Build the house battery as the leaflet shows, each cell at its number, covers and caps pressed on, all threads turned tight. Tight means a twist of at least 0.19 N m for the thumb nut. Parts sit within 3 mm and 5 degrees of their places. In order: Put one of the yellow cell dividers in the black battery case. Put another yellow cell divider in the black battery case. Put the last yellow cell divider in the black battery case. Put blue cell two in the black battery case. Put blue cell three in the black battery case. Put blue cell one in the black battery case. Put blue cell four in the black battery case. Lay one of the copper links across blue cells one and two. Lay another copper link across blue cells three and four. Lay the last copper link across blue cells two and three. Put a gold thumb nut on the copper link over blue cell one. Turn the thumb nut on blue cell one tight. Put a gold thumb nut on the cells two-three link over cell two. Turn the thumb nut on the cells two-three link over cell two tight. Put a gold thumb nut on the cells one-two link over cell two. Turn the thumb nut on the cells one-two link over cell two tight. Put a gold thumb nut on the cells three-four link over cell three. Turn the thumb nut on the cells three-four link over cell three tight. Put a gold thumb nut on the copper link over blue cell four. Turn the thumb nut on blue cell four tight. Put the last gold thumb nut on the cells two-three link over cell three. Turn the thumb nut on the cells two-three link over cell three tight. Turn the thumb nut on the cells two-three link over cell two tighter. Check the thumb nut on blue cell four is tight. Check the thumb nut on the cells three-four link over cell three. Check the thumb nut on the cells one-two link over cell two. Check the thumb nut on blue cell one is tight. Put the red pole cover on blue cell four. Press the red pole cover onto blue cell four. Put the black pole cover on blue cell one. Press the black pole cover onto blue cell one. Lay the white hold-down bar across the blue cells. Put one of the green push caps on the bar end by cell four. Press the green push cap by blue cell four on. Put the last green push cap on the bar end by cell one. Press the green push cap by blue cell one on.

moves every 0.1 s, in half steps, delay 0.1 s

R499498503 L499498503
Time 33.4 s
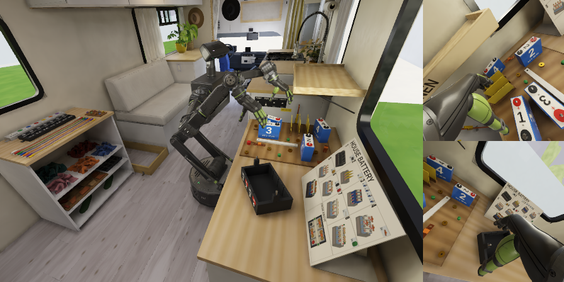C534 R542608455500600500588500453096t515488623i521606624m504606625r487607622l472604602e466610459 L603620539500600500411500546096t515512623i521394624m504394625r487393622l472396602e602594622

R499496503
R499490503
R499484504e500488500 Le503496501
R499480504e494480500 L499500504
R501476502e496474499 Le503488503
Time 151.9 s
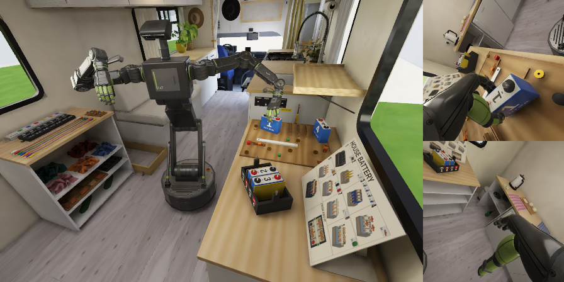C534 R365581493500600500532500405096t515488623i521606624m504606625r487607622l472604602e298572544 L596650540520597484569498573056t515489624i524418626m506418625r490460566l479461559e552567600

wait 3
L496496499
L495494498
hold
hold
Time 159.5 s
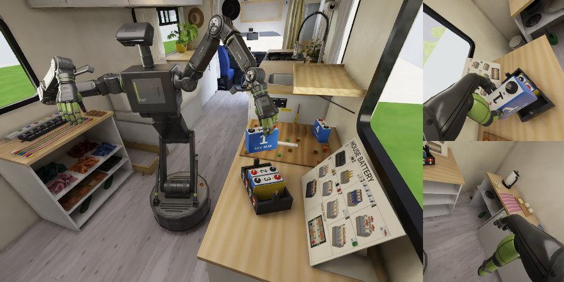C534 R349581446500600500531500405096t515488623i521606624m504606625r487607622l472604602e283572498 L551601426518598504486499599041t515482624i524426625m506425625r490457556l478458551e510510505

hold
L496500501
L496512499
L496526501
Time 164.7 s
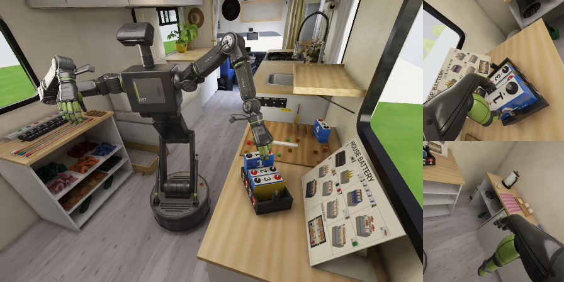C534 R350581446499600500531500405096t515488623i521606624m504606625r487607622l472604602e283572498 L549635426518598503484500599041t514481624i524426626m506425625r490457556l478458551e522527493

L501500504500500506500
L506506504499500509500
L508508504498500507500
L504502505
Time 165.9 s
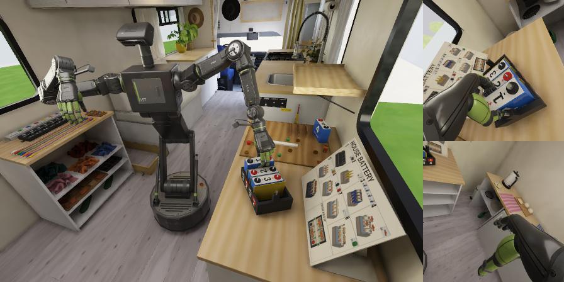C534 R350581446499600500531500405096t515488623i521606624m504606625r487607622l472604602e283572498 L551645426510599502483499598041t514482624i524426626m506425625r490457556l478458551e529537495

L494498502
hold
hold
hold
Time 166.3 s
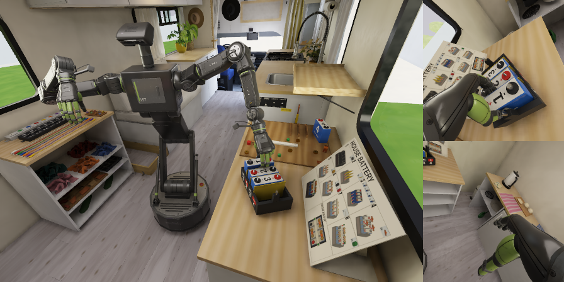C534 R349581446500600500531500405096t515488623i521606624m504606625r487607622l472604602e283572498 L551645426510599502483500599041t514482624i524426626m506425625r490457556l478458551e530537495

L496500501500500500500t506461487i497521494m499519493
Lt502486498i499507499m500507499
L495498504t500501500i500498500m500499500
Lt500502499i501496500m500496500
Lt501504499i500494500m500495499
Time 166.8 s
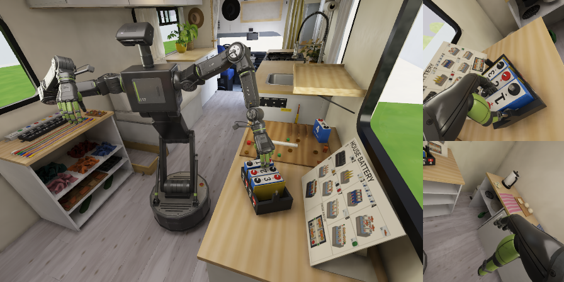C534 R349581446500600500531500405096t515488623i521606624m504606625r487607622l472604602e283572497 L551645426510599502483500599043t513483624i524425625m506425625r490457556l478458551e530538494

Lt502513499i500490500m500490500r500501502l501502502
Lt503512500i500494500m500494500r500502506l500501503
Lt504510500m500497500r500501504l501502506
Lt503502501r500501503l500501503
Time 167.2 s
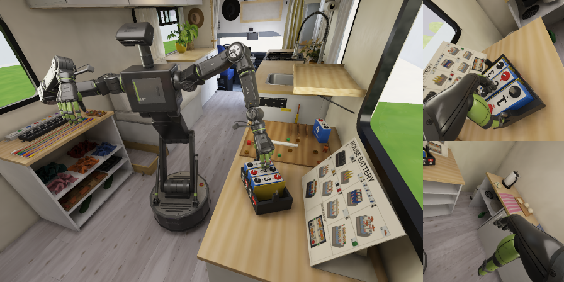C534 R349581446500600500531500405096t515488623i521606624m504606625r487607622l472604602e283572497 L551645426510599502483500599063t514495624i524417625m506416625r490459561l478459554e530538494

Lt502499501r500500502l501502503
Lt501496501l500501503
Lt500495500r500500502
Lt500495500i499500500r500500502
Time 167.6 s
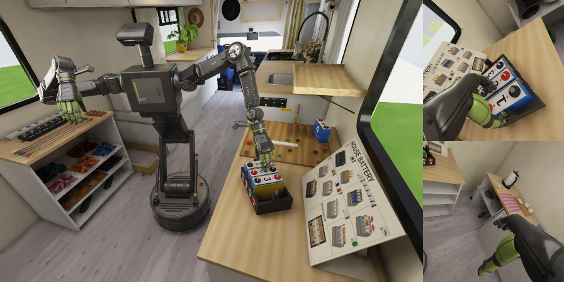C534 R349581446500600500531500405096t515488623i521606624m504606625r487607622l472604602e283572497 L550645426510599502483500599063t516494625i524416625m506416625r490459563l479461558e530538494

L501492502t500494500i499501500r500500502l500500501
L501482502r500500502
L498450501t500495500
L496428501r500501501
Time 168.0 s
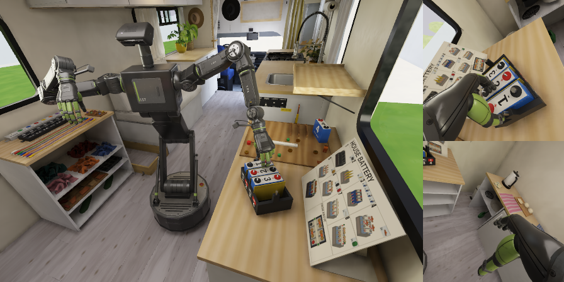C534 R349581446500600500531500405096t515488623i521606624m504606625r487607622l472604602e283572497 L551643426510599502483499599058t515490624i523417625m506416625r490459565l478461559e529537495

L497444503t500499500
Lt500501500
Lt500502500
hold
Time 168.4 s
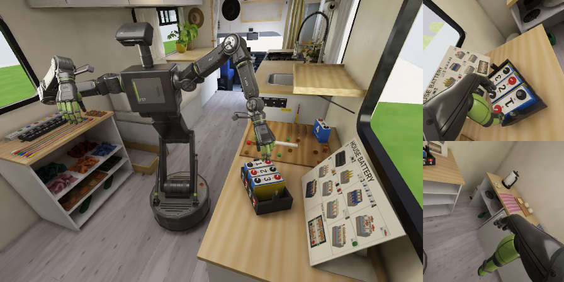C534 R349581446500600500531500405096t515488623i521606624m504606625r487607622l472604602e283572497 L550634426510599502483500599057t515488624i523417625m506416625r490460566l478461559e526530497

hold
hold
hold
L499498503
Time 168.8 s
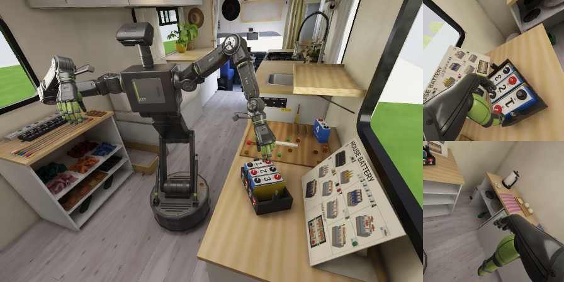C534 R349581446500600500531500405096t515488623i521606624m504606625r487607622l472604602e283572497 L551634426510599502483500599058t515489624i523417625m506416625r490460566l478461559e526530497

hold
hold
hold
B500503500
B500512500
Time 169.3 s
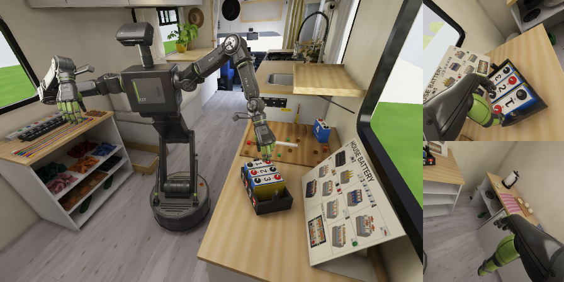C534 R349581446500600500531500405096t515488623i521606624m504606625r487607622l472604602e283572497 L551635426510599502483500599058t515489624i523417625m506416625r490460566l478461559e526530497

B501524501
B501535501
B501544502
B501551502
